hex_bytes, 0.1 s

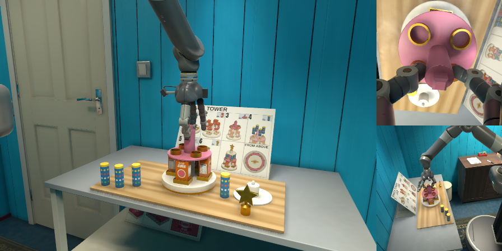R 6 188 843, 2 100 4, 28 -4 96, 33, tips 0 -30 175, 30 103 173, 0 27 177, -30 94 176. Camera 393, 0 19 98, 100 -1 0

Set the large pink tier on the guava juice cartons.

800800800800800800DFD8007A68208007E6816800893839800800800
